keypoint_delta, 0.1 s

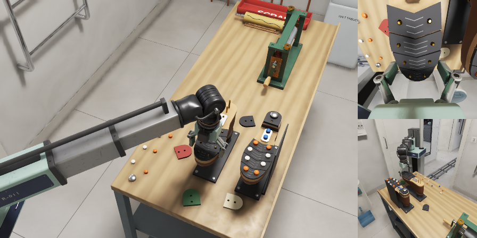R 79 1036 776, 0 100 0, 90 1 -44, 91. Base. Camera 1210, -1 75 66, 100 1 0

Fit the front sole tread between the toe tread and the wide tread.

R500500500496501502505501498 B500500500
